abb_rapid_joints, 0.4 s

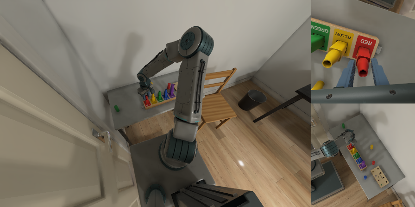R joints 34 45 47 117 -51 41 -159, 509 28 108, 1 1 -100, -43 90 0, 31. Torso joints 594. Base. Head -19 55. Camera -9 127 774, 54 -18 -82, -32 -95 0
MoveAbsJ [33.6,44.5,47.1,116.7,-50.7,40.9,-159.1], vmax, fine, tool0;
g_MoveTo 30.8;
Set_torso [594.0];
Set_base [0.0,0.0,0.0];
Set_head [-18.9,55.4];

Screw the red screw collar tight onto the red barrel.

MoveAbsJ [33.9,44.9,47.6,116.7,-51.2,41.3,-161.7], vmax, fine, tool0;
